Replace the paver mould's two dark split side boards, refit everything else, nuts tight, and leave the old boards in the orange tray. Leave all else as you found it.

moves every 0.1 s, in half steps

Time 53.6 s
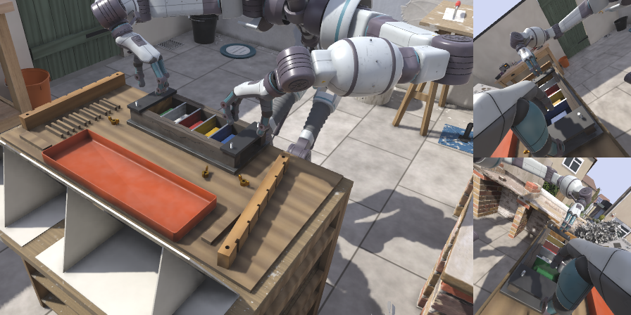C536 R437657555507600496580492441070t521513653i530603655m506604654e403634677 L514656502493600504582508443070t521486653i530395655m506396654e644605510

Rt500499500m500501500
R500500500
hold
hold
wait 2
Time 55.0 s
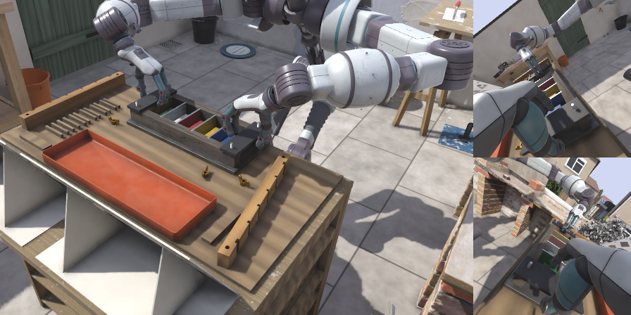C536 R437667555507600496581492442069t521514653i530603655m506603654e403638678 L514666502493600504582508443069t521487653i530397654m506397654e644609510

R500500500
Rt500502500i500498500m500498500 Lt500499500i500502500m500502500
Rt500505500i500495500m500495500 Lt500495500i500506500m500505500
Rt500509500i500491500m500492500 Lt500492500i500509500m500508500
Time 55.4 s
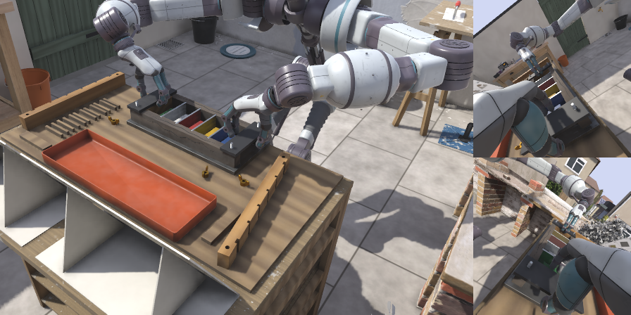C536 R437667555507600496581492442063t521516653i530600655m506600654e403638678 L514666502493600504582508443064t521484653i530400655m506400654e644609510

Rt500511500i500489500m500490500 Lt500489500i500511500m500510500
Rt500511500i500489500m500489500 Lt500489500i500511500m500511500
Rt500501500i501500500m500498500 Lt500490500i500499500m500499500
Rt501505499i500497499 Lt500498499i500503499m500501499
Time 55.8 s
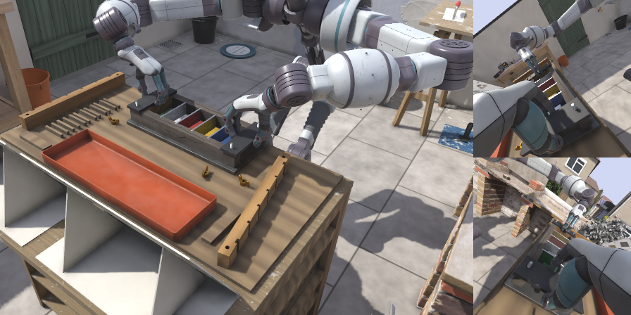C536 R437667555507600496581492442052t521521654i530593655m506593655e403638678 L514666502493600504582508443051t521477654i530405655m506405655e644608510

Rt501514497i500492498m500497498 Lt501490497i500508498m500503498
Rt502520496i499487498m500495498 Lt502484496i500515497m500509498
Rm500494498 Lt501483497
Rt501520496i500485497m500492498 Lt501481497i500515498m500509499
hold
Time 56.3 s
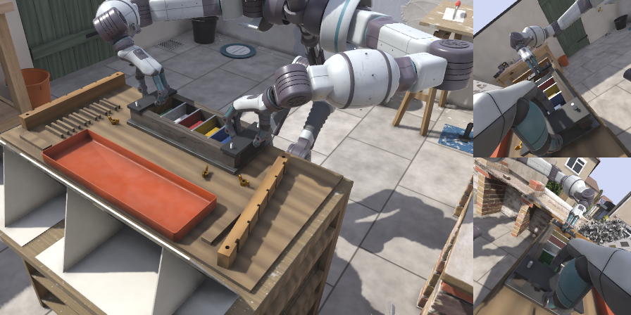C536 R437667555507600496581492442049t522524653i530592654m506593654e403638678 L514666502493600504582508443049t521476653i530407654m506407654e644609510

hold
Lm500508498
hold
R500498500 L502498499
R500488500 L500488500
R501474502e498484501 L500474500
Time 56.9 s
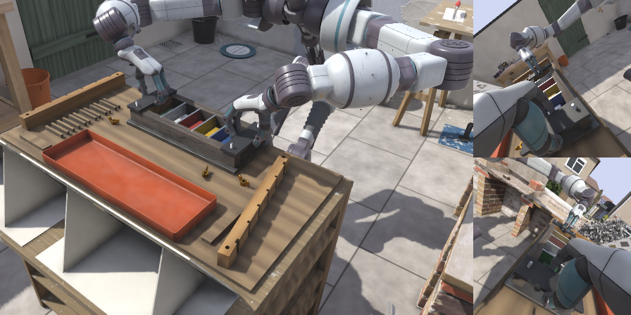C536 R437666555507600496581492442049t521523653i530592654m506593654e403638678 L514665502493600504582508443048t521476653i530408655m506407655e644608510

R501462502 L500462500
R502458501 L501460502
R504464499499508498500 L499466502502492499500
R505476496499518498500 L495474504502482499500
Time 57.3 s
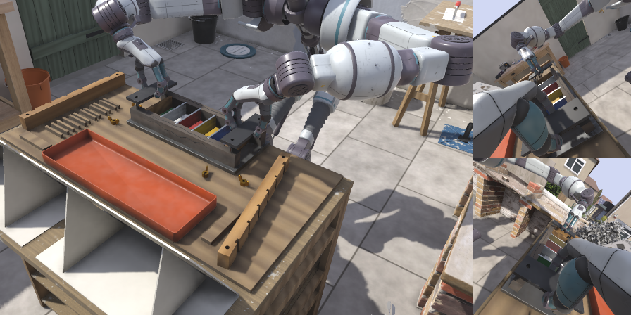C536 R437658555507600496580492440049t521523653i530592654m506593654e403634677 L513658502493600505583508445048t521477653i530408655m506407654e644605510

R509488495500528500500 L493486506500472500500e519492507
R511494495500534500500 L492492508500466500500
R513496494500536500500 L492496508500464500500
R511498493498536501500 L490498509500464500500
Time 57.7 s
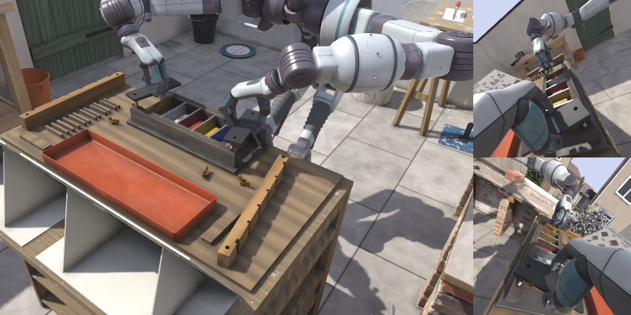C536 R439657554506600495564492423049t521523653i530592654m506593654e403633682 L511656503493600503594508466048t521477653i530408655m506407654e648602512

R511498493498536501500e498486523 L489500507498464501500
R511498493500536500500e498484521 L489498507498462501500
R511498495500538500500e498486517 L490496509500462500500
R511498495498538501500e500490515 L490496509501464502500
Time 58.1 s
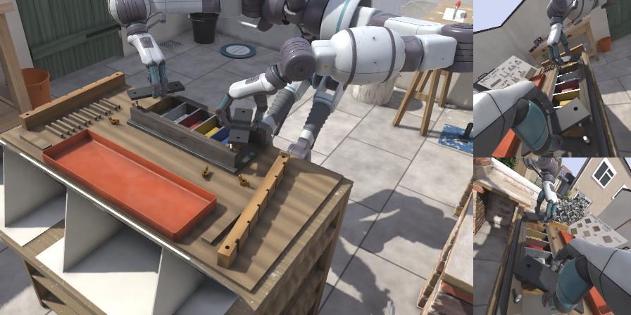C536 R441657552504600494540493409049t521523653i530592654m506593654e402630686 L509657505493600501599507493048t521477653i530408655m506407654e651597514

R512498492498536499500e500492508 L490498509498464501500
R512498492499536498500e500492500 L490498509498464501500
R512498492500536500500e499492496 L490500509500464500500
R512498492501536502500e498492492 L490500509500462500500
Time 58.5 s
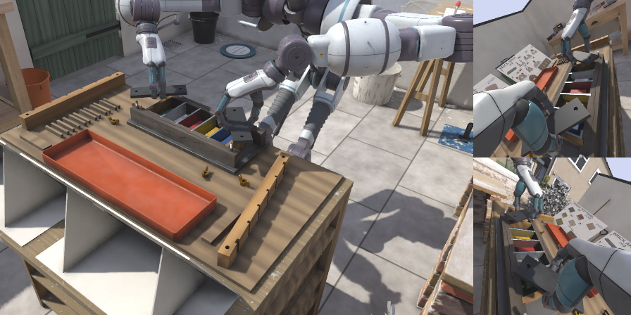C536 R443657551502600493514492401049t521523653i530592654m506593654e402628686 L507657506493600499598507519048t521477653i530408655m506407654e650591515

R512498492500536500500e499494488 L490498509500462500500
R513498494500538500500e500496479 L490498509500464500500
R511498493500538500500e500494477 L488496509500464500500
R511500493500536500500 L488498509500462500500
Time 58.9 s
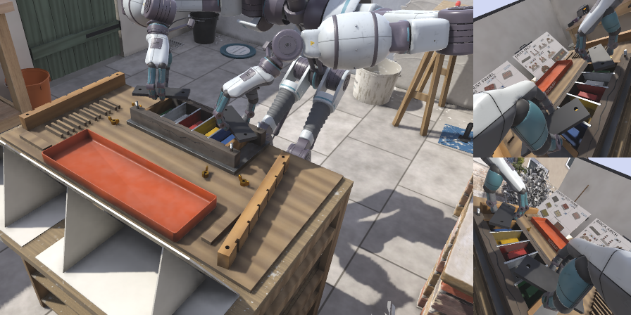C536 R446657549500600492486492401049t521523653i530592654m506593654e402627682 L505656508493600497589507545048t521477653i530408655m506407654e646587515

R512500492501536502500 L489498507498462501500e467486494
R512498492501536502500 L489500507498464501500e463488494
R512496492500536500500 L489500507500464500500e457486493
R511498493500536500500 L488498509500464500500
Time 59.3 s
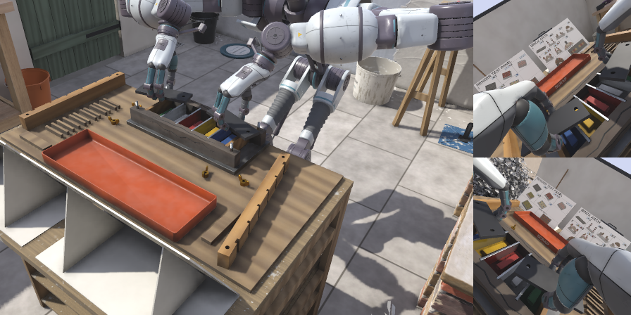C536 R448657547498600492460492408049t521523653i530592654m506593654e402626675 L502657509494600495573508568048t521477653i530408655m506407654e638584514

R511504493501534502500 L488502509499466498500
R509512493501530502500 L491510507499470498500
R507528496500518500500 L495528504500482500500
R504540499 L499542502
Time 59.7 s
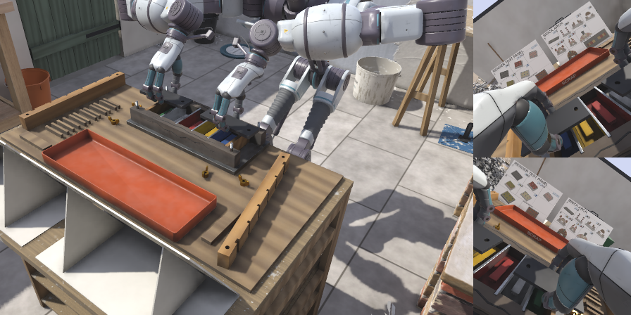C536 R449660546497600493442492419049t521523653i530592654m506593654e403628667 L500660510495600494557508582048t521477653i530408655m506407654e630581513

R502538501e501512504 L501540502
R501526502 L501526502e492518494
R501512502 L502512501
hold
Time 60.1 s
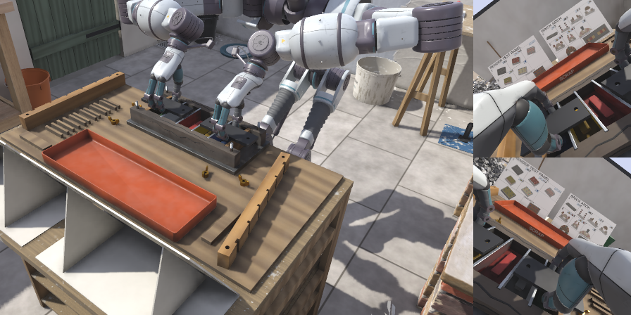C536 R449667546496600493442492419049t521523653i530592654m506593654e403630668 L500666510495600494557508582048t521477653i530408655m506407654e629585511

hold
R500500500 L500500500
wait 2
R500500500t501511498i499493499m500496499 Lt501490499i500507499m500504499
Rt499500500i500499500m500499500 Lt500501500i500501500m500501500
Rt500499500i500501500m500501500 Li500499500m500499500
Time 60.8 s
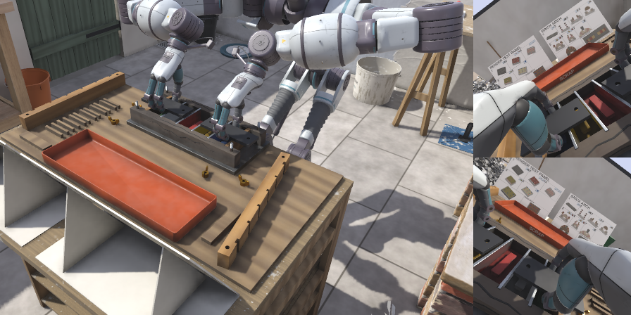C536 R449667546496600493442492419051t521522653i530593654m506593654e404630668 L500666510495600494557508581051t521479653i530408655m506407654e629585511

hold
Rt501500500i500501500m500501500 L500502500t500500499i500499500m500498500
Rt500499500i500501500m500501500 Lt500501500i500499500
Rt500495500i500505500m500505500 Lt500505500i500495500m500495500
Rt500492500i500508500m500507500 Lt500508500i500492500m500493500
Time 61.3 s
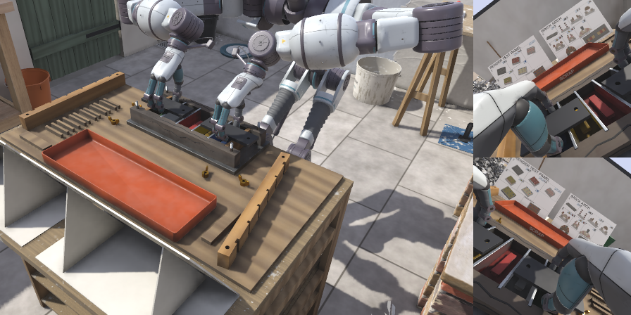C536 R450667546496600493442492419058t521518653i530596654m506597654e404630668 L500666510495600494557508581058t521482653i530404655m506403655e629585511

Rt500494500i500506500 Lt500505500
Rt500498500 Li500497500m500497500
hold
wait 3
R500480500 L500470500
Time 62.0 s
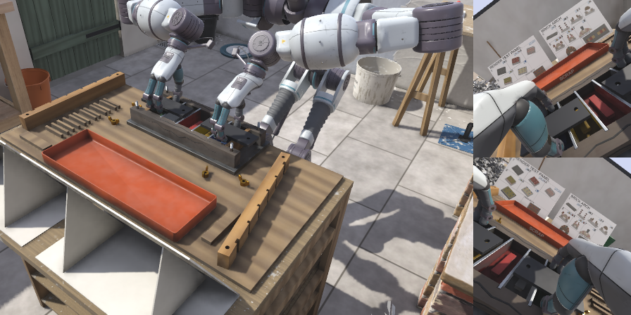C536 R450667546496600493442492419065t521516653i530601654m505601654e403630668 L500666510495600494557508581066t521485653i530399655m506399655e629585511

R504458499t500502500i500498500m500499500 L504444501t500497500i500502500m500502500
R522444498502500499500t500506500i500495500m500495500 L528434505505500505500t500494500i500505500m500505500
R545450496e507470457 L556446507512500513500m500505500
R568470492504500499500i500495500m500495500e513472441 L586466505520500519500t500495500i500505500m500505500
